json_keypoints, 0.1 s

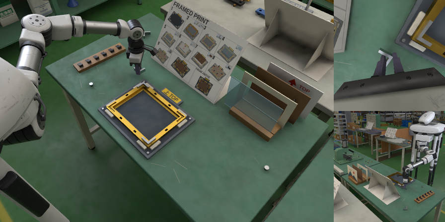R 816 46 41, 0 0 -100, -91 -41 0, 19. Base. Camera 91 -531 931, 52 30 -80, 51 -86 1
{"arm": {"points": [816.9, 46.7, 161.0, 834.4, 54.2, 40.9, 798.6, 38.1, 41.1]}, "base": [0.0, 0.0, 0.000]}

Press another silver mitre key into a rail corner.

{"arm": {"points": [775.5, 43.9, 184.0, 785.0, 45.2, 63.9, 765.0, 41.9, 64.0]}, "base": [-0.1, 0.0, 0.000]}
